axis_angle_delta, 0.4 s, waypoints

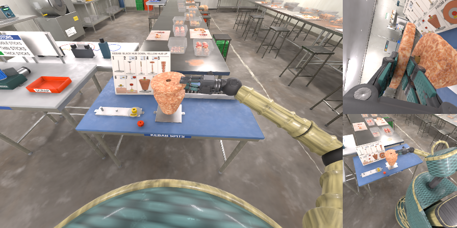R 700 6 946, 11 99 -5, -1 -5 -100, 20. Base. Head 6 47. Camera 130 8 1317, 68 7 -73, 11 -99 0

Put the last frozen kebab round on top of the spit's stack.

position: 0.0 0.1 -2.8; rotation: 1.00 -0.06 0.03 0.9; gripper: 0.0
